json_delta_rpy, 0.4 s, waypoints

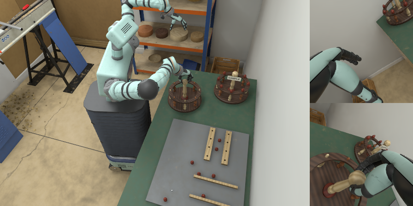R 456 -54 1050, 0 1 -100, 89 46 0, 27, tips 12 19 104, 20 58 105, 5 59 105. L 400 369 1147, 0 0 -100, -100 0 0, 81, tips 13 10 103, 18 -89 104, 3 -90 105. Base. Camera 452 -1070 2014, -12 65 -75, 99 10 -8

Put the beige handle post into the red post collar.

{"right": {"position": {"x": 0.4, "y": 1.0, "z": -0.7}, "rotation": {"roll": -0.2, "pitch": -0.1, "yaw": -50.6}, "grip": 0.16, "thumb": {"thumb_x": 1.1, "thumb_y": 13.5, "thumb_z": -3.1}, "index": {"index_x": -1.0, "index_y": -7.1, "index_z": -1.6}, "middle": {"middle_x": -0.1, "middle_y": -6.2, "middle_z": -1.8}}, "left": {"position": {"x": 0.5, "y": 1.3, "z": -0.6}, "rotation": {"roll": -0.1, "pitch": 0.0, "yaw": 0.0}}}
